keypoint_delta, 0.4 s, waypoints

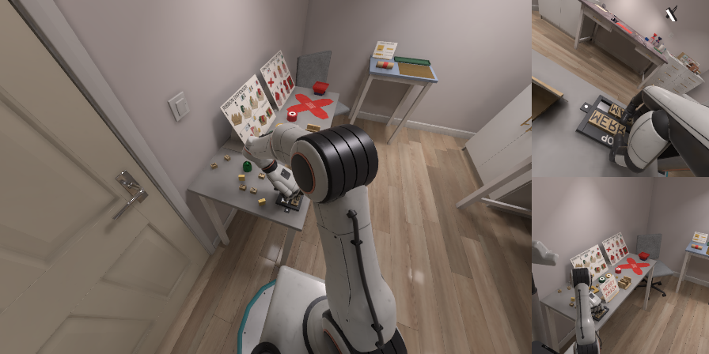R 101 698 476, 2 100 6, 92 0 -40, 11, tips 24 44 155, 25 89 157, 9 64 89, -15 61 79, -31 59 72. Base. Camera 721, 0 77 64, 100 0 0

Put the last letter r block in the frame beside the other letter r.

R501501500499500500499500500t500499500i500501500m500500500r500500500l501499501 B500500500
